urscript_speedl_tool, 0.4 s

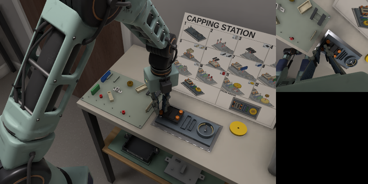R 35 715 568, -1 100 -1, 95 1 31, 17. Base. Camera 775, -5 74 67, 100 6 0

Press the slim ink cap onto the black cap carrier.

speedl(in_tool([0.042, -0.041, -0.040, 0.00, 0.01, 0.34]), a=5)
rq_move(223)
set_base([0.000, 0.000, 0.000])
